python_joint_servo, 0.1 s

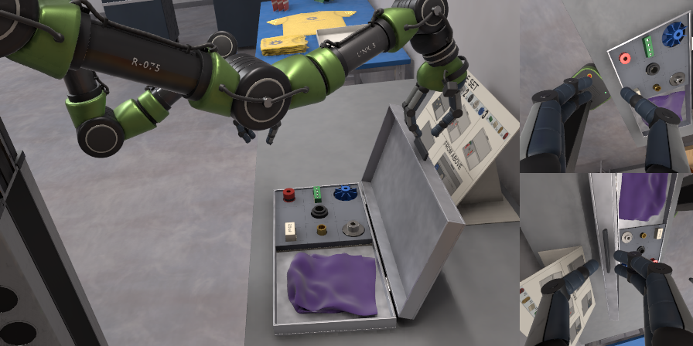R joints -14 51 53 -14 -78 -151, 746 -64 309, -18 5 -98, -95 25 18, 21, tips 0 -20 146, 12 19 146, -12 19 147. L joints 9 -6 123 31 -90 134, 453 221 221, 0 0 -100, 71 -70 0, 40, tips 0 29 145, 12 -28 147, -12 -28 146. Torso joints 761. Base. Camera 276 -832 778, 13 84 -53, 97 -23 -12
right.servo_j([-0.252, 0.887, 0.933, -0.247, -1.365, -2.637])
right.gripper.move(0.021)
right.move_thumb(0.000, -0.020, 0.146)
right.move_index(0.012, 0.019, 0.146)
right.move_middle(-0.012, 0.019, 0.147)
left.servo_j([0.150, -0.101, 2.138, 0.539, -1.569, 2.342])
left.gripper.move(0.040)
left.move_thumb(0.000, 0.029, 0.145)
left.move_index(0.012, -0.028, 0.147)
left.move_middle(-0.012, -0.028, 0.146)
torso.move(0.761)
base.move(0.000, 0.000, 0.000)

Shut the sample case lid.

right.servo_j([-0.251, 0.878, 0.936, -0.246, -1.359, -2.636])
right.gripper.move(0.022)
right.move_index(0.012, 0.018, 0.147)
right.move_middle(-0.012, 0.018, 0.147)
left.servo_j([0.149, -0.100, 2.138, 0.538, -1.568, 2.343])
